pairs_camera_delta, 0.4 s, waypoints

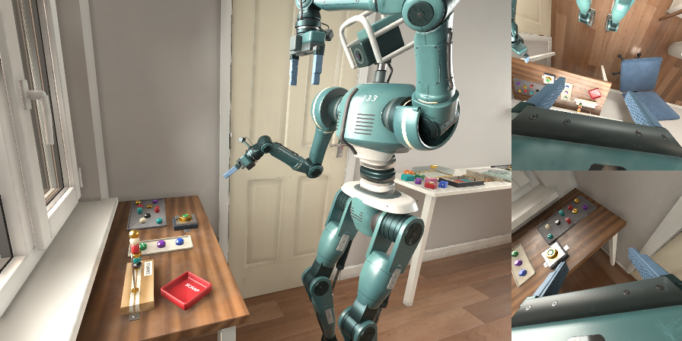R -115 7 1259, -76 57 32, 21 -25 95, 110. L 138 -258 793, -4 96 26, 38 26 -89, 110. Base. Camera 1287, 4 -96 -26

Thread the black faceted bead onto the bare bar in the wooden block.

R: position x=+18 y=+34 z=+8 rotation rx=-2.2 ry=+4.3 rz=-5.2 | L: position x=+0 y=+0 z=+0
